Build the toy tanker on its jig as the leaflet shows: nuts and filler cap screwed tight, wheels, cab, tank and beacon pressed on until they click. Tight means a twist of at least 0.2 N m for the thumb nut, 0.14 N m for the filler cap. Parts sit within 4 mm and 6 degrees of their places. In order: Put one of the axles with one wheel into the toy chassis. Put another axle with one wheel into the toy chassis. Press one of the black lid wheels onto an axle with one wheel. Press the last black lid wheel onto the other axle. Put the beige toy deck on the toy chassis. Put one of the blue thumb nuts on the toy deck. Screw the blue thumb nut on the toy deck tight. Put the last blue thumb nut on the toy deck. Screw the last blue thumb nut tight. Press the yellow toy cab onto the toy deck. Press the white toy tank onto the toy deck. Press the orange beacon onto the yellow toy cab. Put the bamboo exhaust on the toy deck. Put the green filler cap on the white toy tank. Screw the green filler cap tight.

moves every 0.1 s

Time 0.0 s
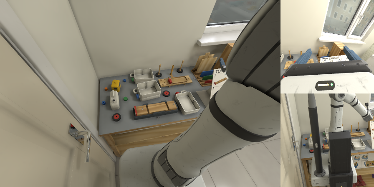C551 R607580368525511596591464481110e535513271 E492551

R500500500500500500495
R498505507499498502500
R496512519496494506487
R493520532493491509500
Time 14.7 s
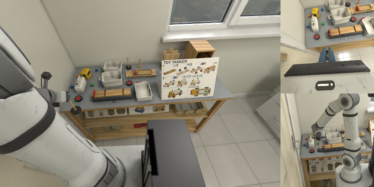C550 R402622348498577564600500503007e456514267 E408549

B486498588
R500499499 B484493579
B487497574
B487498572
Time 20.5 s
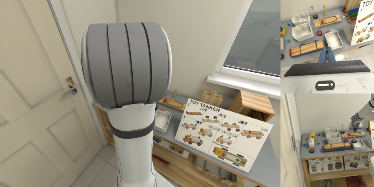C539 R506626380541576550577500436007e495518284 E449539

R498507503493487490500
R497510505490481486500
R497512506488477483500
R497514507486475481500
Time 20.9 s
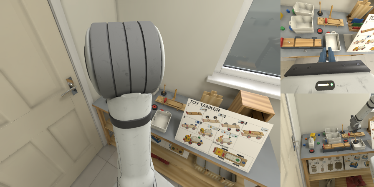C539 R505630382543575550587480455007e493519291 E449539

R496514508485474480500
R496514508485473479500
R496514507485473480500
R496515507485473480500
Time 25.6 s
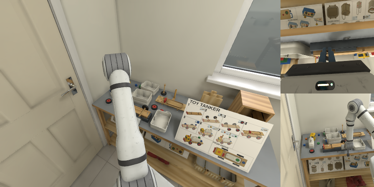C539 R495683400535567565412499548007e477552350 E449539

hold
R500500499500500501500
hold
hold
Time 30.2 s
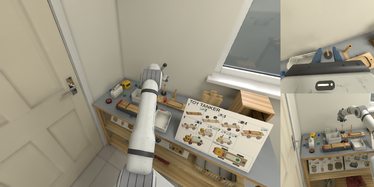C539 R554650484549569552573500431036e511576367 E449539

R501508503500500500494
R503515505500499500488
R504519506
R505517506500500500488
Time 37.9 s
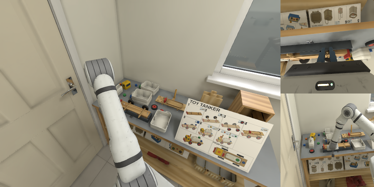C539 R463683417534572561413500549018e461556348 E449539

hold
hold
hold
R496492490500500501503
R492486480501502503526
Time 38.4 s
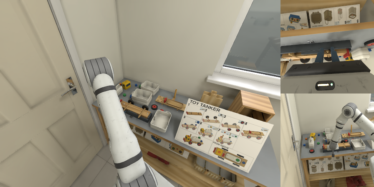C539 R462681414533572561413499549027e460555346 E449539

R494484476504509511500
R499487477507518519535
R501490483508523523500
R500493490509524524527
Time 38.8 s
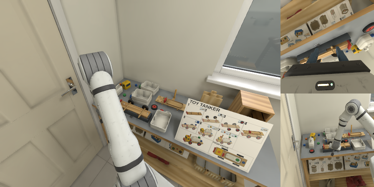C539 R461676406529575560434470569063e462547340 E449539

R494494498510525525500
R488494503511524526513
R480493509511523526500
R475492514511523527500
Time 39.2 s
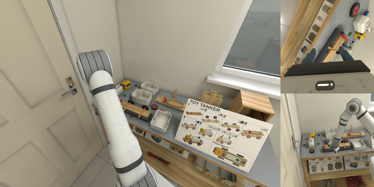C539 R455673408521575563479441578080e462545337 E449539

R472493518510522528500
R472494520510521528500
R473495524509522528500
R474496526508522528500
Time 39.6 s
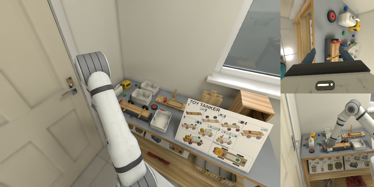C539 R443671417512573567532433567080e460547338 E449539

R475498528508522528500
R477499530507522528500
R479501532506522529500
R481501534506522529500
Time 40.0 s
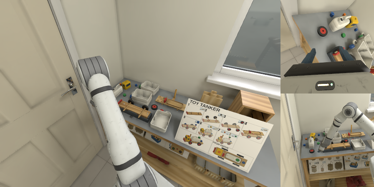C539 R434671429505571571572448546080e458552343 E449539

R483502534506521527500
R484503532505519526500
R486504529504517524500
R488504526503515521500
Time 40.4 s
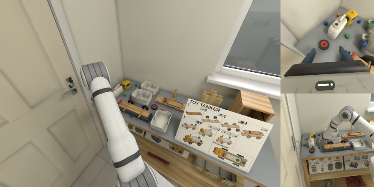C539 R426672444500566575597483515080e456560349 E449539

R490507523503512517500
R492510520502509513500
R496511514501505508500
R498510508
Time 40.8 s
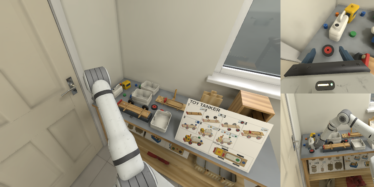C539 R423676451498565576600499504080e454568353 E449539

R500506504500501501500
R500503502
R500500501
hold
hold
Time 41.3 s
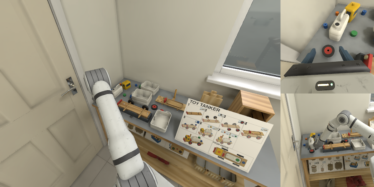C539 R423678453498565576600500503080e454570355 E449539

R501507502501500500496
R501515505501500500492
R501519508
R501518508500499500489
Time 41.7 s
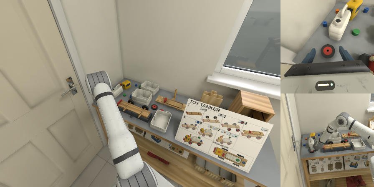C539 R424684455498564577600500503080e453575357 E449539

R500515506
R500513505501500500500
R500510505501500500495
R500507504500500500500
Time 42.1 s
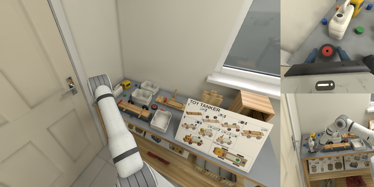C539 R424689457497564577600500503068e453580360 E449539

hold
R500500500500500500478
hold
R500500500
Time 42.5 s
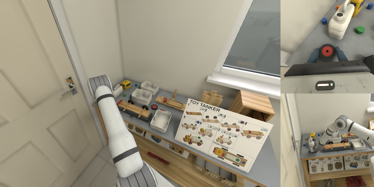C539 R424690458498564577600500503057e453581360 E449539

hold
hold
hold
R501486497500499498500
R503473493500496495500
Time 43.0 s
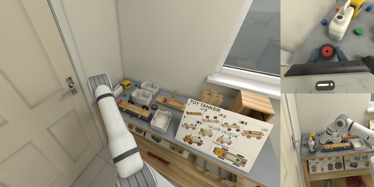C539 R424686457498564577600498505056e453580359 E449539

R509468480500489487500
R515472468498483477500
R518475461497479471500
R521478458496477469500
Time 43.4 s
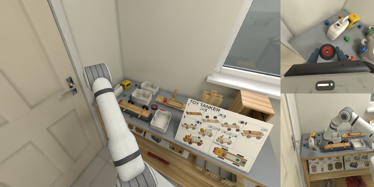C539 R430675443500566575588465531056e456563352 E449539

R523481457496476469500
R525483457495475469500
R528486457494475469500
R532489457494476469500
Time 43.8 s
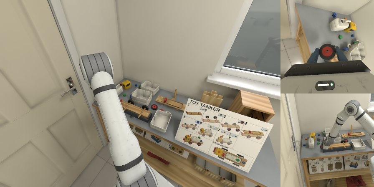C539 R442668424504570571547436561056e462549341 E449539

R535492457494476469500
R538495457492476470500
R541498457491476470500
R543500457490477470500
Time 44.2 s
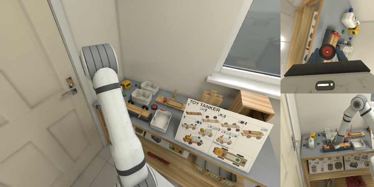C539 R458666406511574566490434575056e468539332 E449539

R545502457489477471500
R546503459488477471500
R545503464488477472500
R542504471488477473500
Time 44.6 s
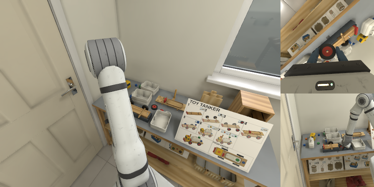C539 R475666391520577560446457573056e475533327 E449539

R537505483488479476500
R530506495490482479500
R522506507492485483500
R515506516495487486500
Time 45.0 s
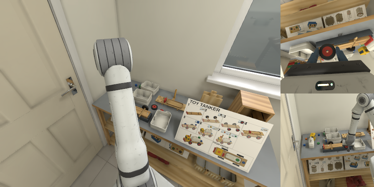C539 R489669389529578556417491555056e480534329 E449539

R510504518497490490500
R506503514498494493500
R503501508500497497500
R500501504500498499500
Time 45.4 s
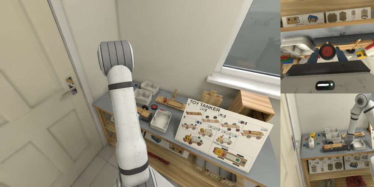C539 R491670394530577557412500548056e481537334 E449539

hold
hold
hold
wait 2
R501508500
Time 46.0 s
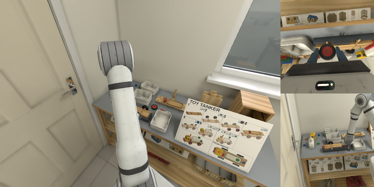C539 R491671394530577557412500547056e481537334 E449539

R501516500
R500521501
R500520501
R500518501500501500500
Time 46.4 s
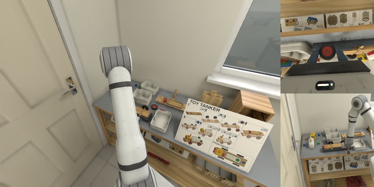C539 R492679394531577556412500548056e479543341 E449539

R501515502
R502510503
R503504505
R503501504
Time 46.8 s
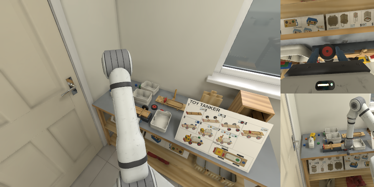C539 R492683396531577556412500548056e479547346 E449539

R502500503
R502500503
R502500503
R501500502
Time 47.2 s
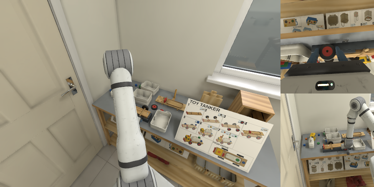C539 R493683397531577556413500548056e479547346 E449539

hold
hold
R501499502
R503499505
R503500506
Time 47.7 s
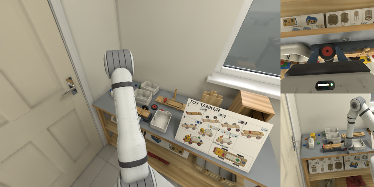C539 R494683399531577556413500548056e480547347 E449539

R503500505
R503500504
R503500505
R503500505
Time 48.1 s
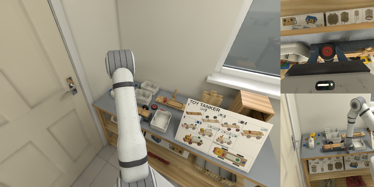C539 R495683401531577556412500548056e481548348 E449539

R504499507
R504499508
hold
hold
R502500504
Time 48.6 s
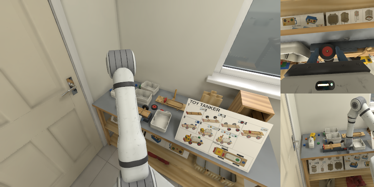C539 R495683401530578555412500548056e482547348 E449539

R500500502
R498500498
R497500495
R498500495
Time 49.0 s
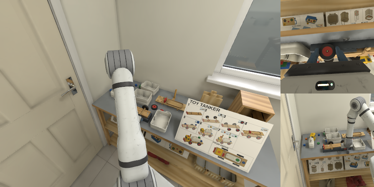C539 R494683400531577556413500548056e481547347 E449539

hold
hold
R500499500
R501499502499500500511
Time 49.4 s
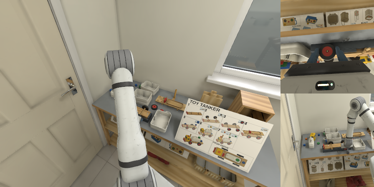C539 R494683399531577556412500548056e481547347 E449539

hold
hold
hold
hold
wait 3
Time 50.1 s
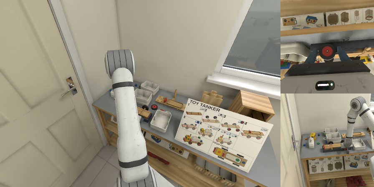C539 R494683400531577556412500548067e481547347 E449539

R495492491500498499500
R491482484500494498503
R493473488500484495500
R498469497500473491506
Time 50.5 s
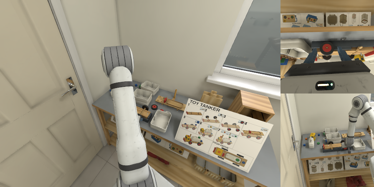C539 R492678396529576558409502542070e481541340 E449539

R503469505500468487500
R506470509501467485503
R508474511501467483500
R509477512502468482500
